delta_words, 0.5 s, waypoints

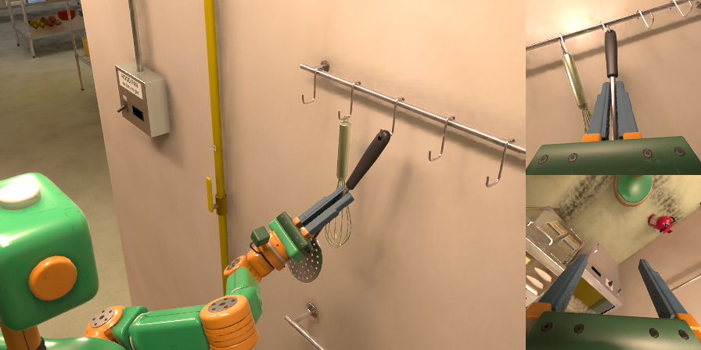R -43 599 281, 0 100 0, 15 0 99, 80. L 133 517 861, 79 -56 24, 47 30 -83, 8. Camera 1954, -1 48 88, 100 2 0

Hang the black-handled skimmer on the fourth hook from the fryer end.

R right 0 L right 34 down 12 near 8 tipnear 3 ccw 3 tipright 15 close 8
